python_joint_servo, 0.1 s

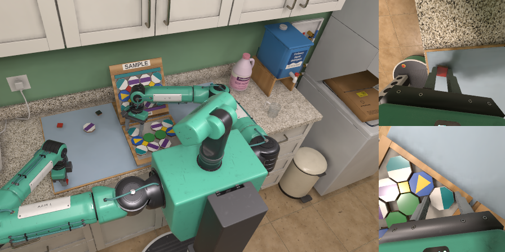R joints 81 8 -90 77 -86 81 113, 580 94 44, -17 17 -97, 71 71 0, 62. L joints 109 87 -125 123 82 -76 113, 411 451 32, 0 0 -100, 97 -24 0, 24. Torso joints 651. Base. Camera -412 373 1207, 59 -35 -73, -41 -91 11
right.servo_j([1.415, 0.132, -1.565, 1.346, -1.501, 1.418, 1.979])
right.gripper.move(0.062)
left.servo_j([1.904, 1.524, -2.176, 2.155, 1.427, -1.332, 1.969])
left.gripper.move(0.024)
torso.move(0.651)
base.move(0.000, 0.000, 0.000)

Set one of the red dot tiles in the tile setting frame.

right.servo_j([1.415, 0.134, -1.564, 1.348, -1.501, 1.419, 1.981])
right.gripper.move(0.070)
left.servo_j([1.903, 1.522, -2.175, 2.155, 1.428, -1.332, 1.971])
left.gripper.move(0.015)
